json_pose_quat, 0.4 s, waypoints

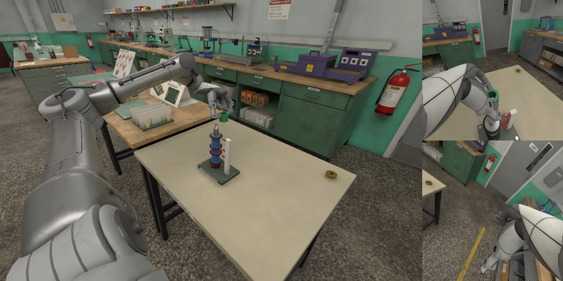R 577 -310 1108, 0 0 -100, 100 0 0, 104, tips 9 -10 133, 25 112 135, 7 113 135, -11 113 131. L 582 528 1010, -2 -52 -85, -100 6 -1, 16, tips 16 -29 122, 18 -72 124, 7 -49 67, -11 -47 60. Base. Head 49 32. Camera 113 68 1310, 56 64 -53, 75 -66 0
{"right": {"position": [0.577, -0.310, 1.108], "rotation": [0.001, -0.707, -0.707, 0.000], "gripper": 0.104, "thumb": [0.009, -0.010, 0.133], "index": [0.025, 0.112, 0.135], "middle": [0.007, 0.113, 0.135], "ring": [-0.011, 0.113, 0.131]}, "left": {"position": [0.582, 0.528, 1.010], "rotation": [0.195, 0.660, -0.701, 0.190], "gripper": 0.016, "thumb": [0.016, -0.029, 0.122], "index": [0.018, -0.072, 0.124], "middle": [0.007, -0.049, 0.067], "ring": [-0.011, -0.047, 0.060]}, "base": [0.000, 0.000, 0.000], "head": [0.852, 0.553]}

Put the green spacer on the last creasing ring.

{"right": {"position": [0.578, -0.310, 1.107]}, "left": {"position": [0.556, 0.542, 1.006], "rotation": [0.218, 0.587, -0.762, 0.168], "gripper": 0.000, "thumb": [0.016, -0.041, 0.119], "index": [0.020, -0.059, 0.119], "middle": [0.007, -0.048, 0.068], "ring": [-0.011, -0.046, 0.060]}, "head": [0.849, 0.554]}
